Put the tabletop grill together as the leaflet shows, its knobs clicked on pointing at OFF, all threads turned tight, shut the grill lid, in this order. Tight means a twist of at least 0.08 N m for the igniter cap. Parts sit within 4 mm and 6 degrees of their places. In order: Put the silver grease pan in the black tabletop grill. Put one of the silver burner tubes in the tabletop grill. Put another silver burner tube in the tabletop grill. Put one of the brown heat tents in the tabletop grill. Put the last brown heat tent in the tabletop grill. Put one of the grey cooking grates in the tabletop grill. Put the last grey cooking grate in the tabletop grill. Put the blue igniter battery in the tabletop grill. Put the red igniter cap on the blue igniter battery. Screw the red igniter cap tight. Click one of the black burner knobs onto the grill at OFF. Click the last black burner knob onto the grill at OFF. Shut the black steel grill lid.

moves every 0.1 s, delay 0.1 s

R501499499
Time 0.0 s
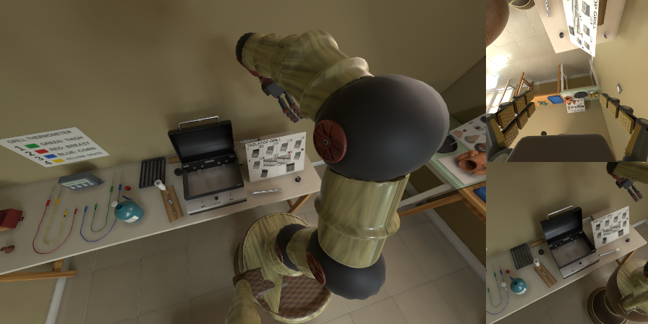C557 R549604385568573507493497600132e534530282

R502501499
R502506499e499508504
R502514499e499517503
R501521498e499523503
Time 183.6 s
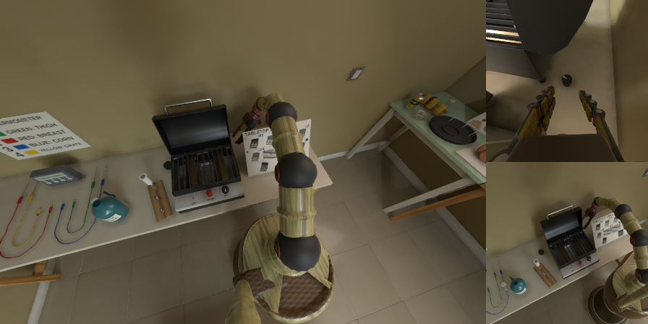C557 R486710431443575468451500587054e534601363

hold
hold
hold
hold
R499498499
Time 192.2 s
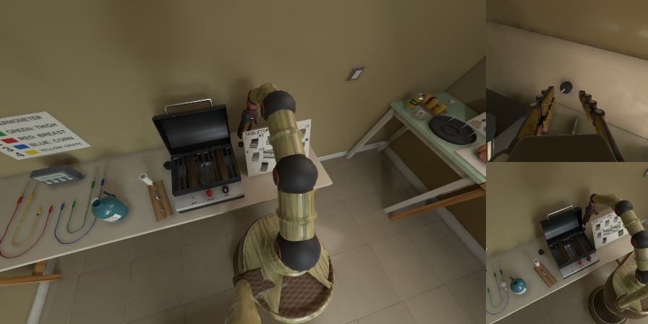C557 R499707440478597488581525554054e527585357

R493507492501533488500
R492508491502531490500
R493507492502528491500
R496507491502523493500
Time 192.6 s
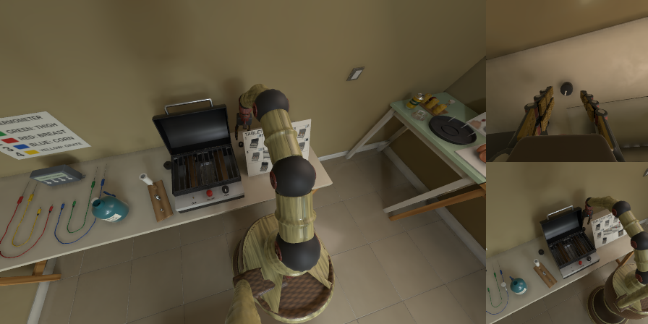C557 R495711437493600497600507503060e520582354

R497503494502516495500
R499500496501509498500
R500499498
R501499499500500500500
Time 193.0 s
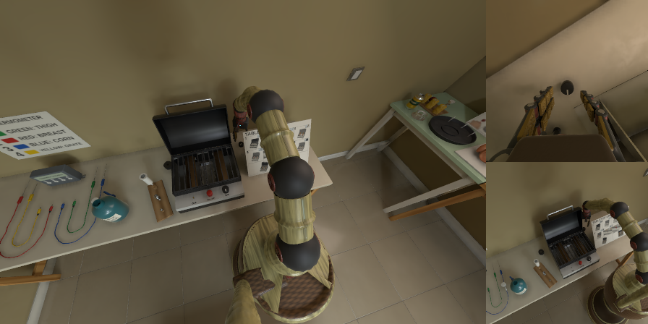C557 R493713435500600500598500478060e517581352

hold
hold
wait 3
R502498499
hold
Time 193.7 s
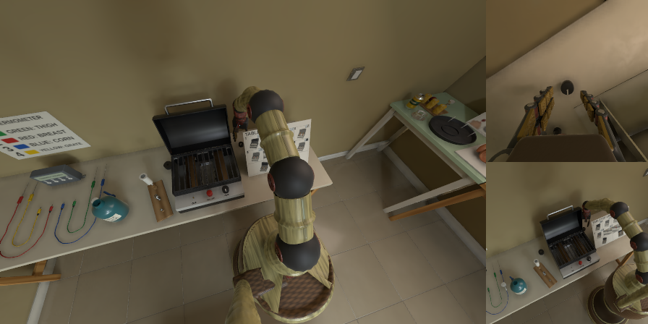C557 R493714435500600500598500478060e517581352

hold
hold
R501514500500499500500
R501528502500498500500
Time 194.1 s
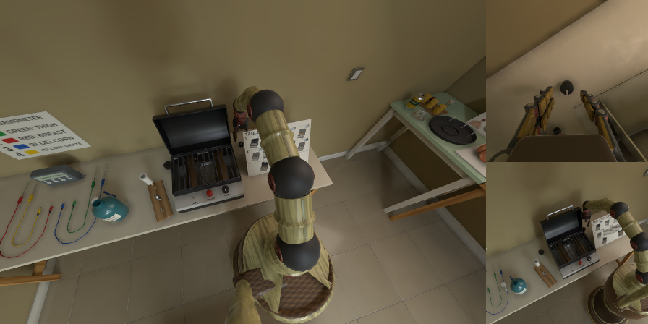C557 R494714435500600500598500478060e517581352

R502532501500497500500
R501523502
R502511499
R501502498
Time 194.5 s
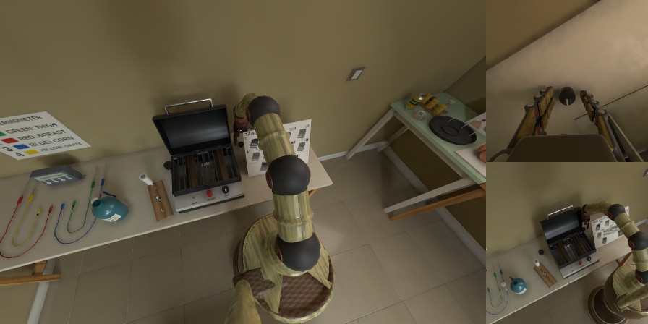C557 R494726436500600500598500481060e516589356

hold
R501499498500500500460
R501499499500500500460
R501499500500500500460
